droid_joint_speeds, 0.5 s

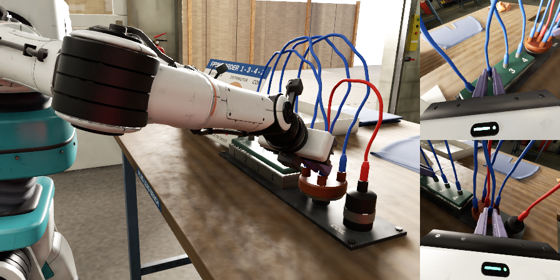R joints 84 64 -100 100 -110 20 16, 627 -246 108, 71 42 -57, 51 -86 0, 13. L joints 83 39 -100 102 -149 38 65, 631 62 102, 72 -41 -56, -49 -87 0, 13. Torso joints 379. Base. Camera 190 -866 380, 28 92 -28, 96 -30 0

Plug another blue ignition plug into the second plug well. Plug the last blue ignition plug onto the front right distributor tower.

[0.05, 0.01, -0.05, 0.02, -0.01, -0.02, 0.02, 1.00, 0.03, 0.01, -0.02, 0.03, -0.04, 0.01, 0.07, 1.00, 0.001, 0.000, 0.000, 0.000]
